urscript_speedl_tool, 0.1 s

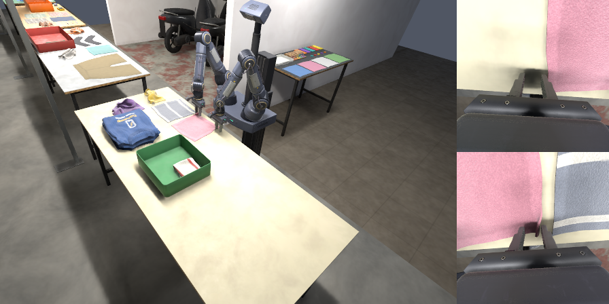R -153 1016 1644, 0 100 0, -64 0 77, 34. L 7 1015 1451, 0 100 0, -64 0 77, 34. Base. Camera 1045, 5 64 76, 100 -8 0

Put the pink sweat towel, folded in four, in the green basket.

speedl(in_tool([0.000, 0.007, -0.022, 0.00, 0.00, 0.00]), a=5) # right
rq_move(176) # right
speedl(in_tool([0.000, 0.000, -0.042, 0.00, 0.00, 0.00]), a=5) # left
rq_move(177) # left
set_base([0.000, 0.000, 0.00])
